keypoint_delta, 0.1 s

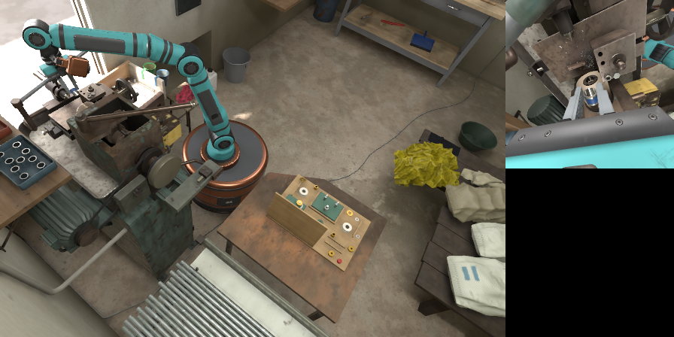R -627 920 963, 21 97 -12, 69 -7 72, 24. Base. Camera 2077, 10 82 56, 99 -13 0

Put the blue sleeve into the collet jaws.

R497541489508501512491502506 B500500500
